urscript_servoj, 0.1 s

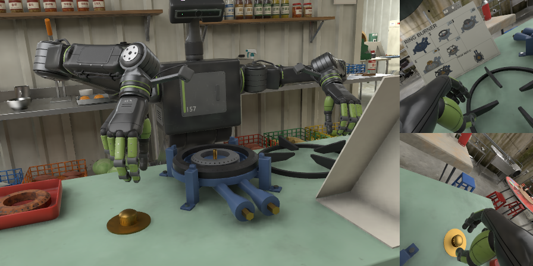R joints 120 47 -115 94 -106 77 -103, 572 -298 103, 0 1 -100, 86 -51 0, 41, tips 15 20 124, 23 76 125, 6 76 125, -10 40 65, -21 39 59. L joints 83 84 -71 132 -112 61 -123, 429 274 75, 15 -21 -97, -99 0 -15, 32, tips 15 -23 124, 21 -71 125, 4 -70 125, -12 -71 121, -27 -73 110. Torso joints 260. Base. Camera 1195 -368 325, -92 29 -25, 31 95 -5
servoj([2.1027, 0.8255, -2.0083, 1.6355, -1.8436, 1.3365, -1.7958]) # right
rq_move(147) # right
set_thumb([0.015, 0.020, 0.124]) # right
set_index([0.023, 0.076, 0.125]) # right
set_middle([0.006, 0.076, 0.125]) # right
set_ring([-0.010, 0.040, 0.065]) # right
set_little([-0.021, 0.039, 0.059]) # right
servoj([1.4446, 1.4715, -1.2467, 2.3103, -1.9474, 1.0610, -2.1419]) # left
rq_move(170) # left
set_thumb([0.015, -0.023, 0.124]) # left
set_index([0.021, -0.071, 0.125]) # left
set_middle([0.004, -0.070, 0.125]) # left
set_ring([-0.012, -0.071, 0.121]) # left
set_little([-0.027, -0.073, 0.110]) # left
set_torso([0.260])
set_base([0.000, 0.000, 0.0000])

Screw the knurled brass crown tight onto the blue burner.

servoj([2.0392, 0.8320, -2.0366, 1.5989, -1.9060, 1.2970, -1.7463]) # right
rq_move(128) # right
set_thumb([0.015, 0.015, 0.124]) # right
set_index([0.023, 0.077, 0.125]) # right
set_middle([0.006, 0.078, 0.125]) # right
set_ring([-0.010, 0.040, 0.066]) # right
set_middle([0.003, -0.071, 0.125]) # left
set_ring([-0.012, -0.072, 0.121]) # left
set_base([0.000, 0.000, -0.0004])
